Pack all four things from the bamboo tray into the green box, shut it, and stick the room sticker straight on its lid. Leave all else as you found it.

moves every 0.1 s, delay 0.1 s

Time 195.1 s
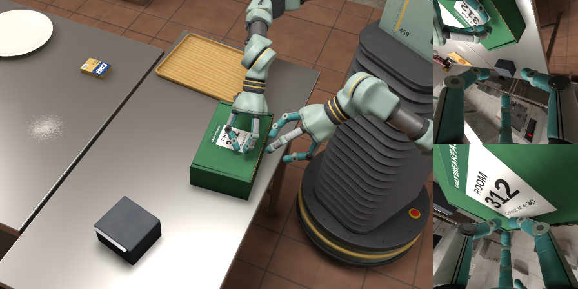C550 R522762465486575435598501480017t500483646i515505646m485509646e543721572 L540732440429570494567565465059t500538647i533481646m467481647e645719432

Ri520518506 L502498501
hold
hold
R504499500t500497500i523514505m498501500
R504491502t500489501i532518503m491505501
R507478509t500481500i541523499m484509500
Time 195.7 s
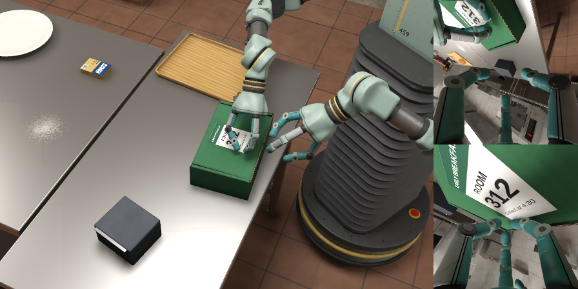C550 R523762465487575435598500480019t500483646i515511647m485509646e543721572 L540732440429570494567565465059t500538647i533481646m467481647e645719432

R509467519t500482500i541521496m484509500
R513460531t500489500i533515495
R515454539i519507496
R517452544t500499500i489491501
R519452545i477485502
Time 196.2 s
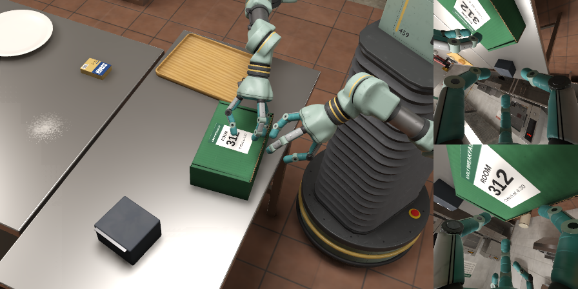C550 R526752471487575435598500480079t500462647i559535644m468519646e541714579 L540732440429570494567565465059t500538647i533481646m467481647e646719432

R519453545i477486502 L502499501
R519454544i486492500
R516460538i493496500
R513467531
R509479520
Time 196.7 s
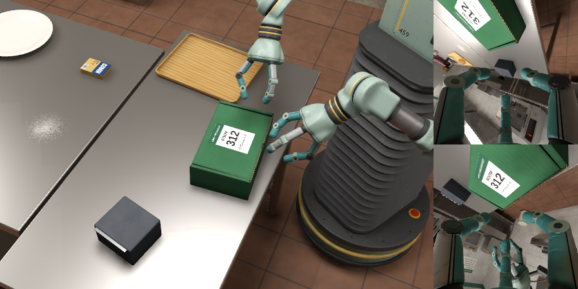C550 R533733489487575435598500480061t500462647i534520646m467519646e539704597 L540732440429570494567565465059t500538647i533481646m467481647e646719432

hold
R503495505 L501499500
hold
hold
hold
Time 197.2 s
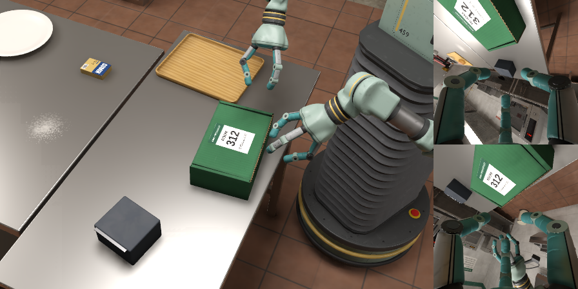C550 R534730493487575435598500480060t500462647i533519647m467519646e539702599 L540732440429570494567565465059t500538647i533481646m467481647e646719432

hold
hold
R500499500
hold
hold
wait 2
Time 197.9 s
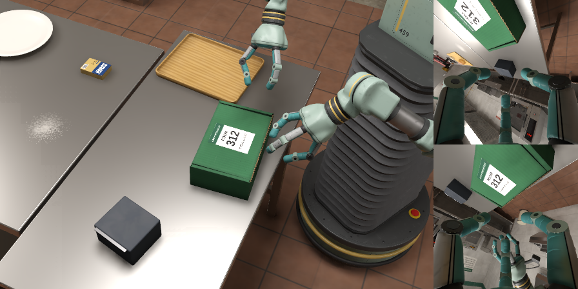C550 R534730493487575435598500480060t500462647i533519647m467519646e539702599 L540732440429570494567565465059t500538647i533481646m467481647e646719432

hold
hold
hold
hold
hold
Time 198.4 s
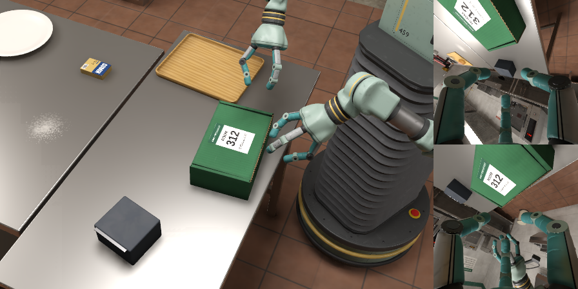C550 R534730493487575435598500480060t500462647i533519647m467519646e539702599 L540732440429570494567565465059t500538647i533481646m467481647e646719432

done
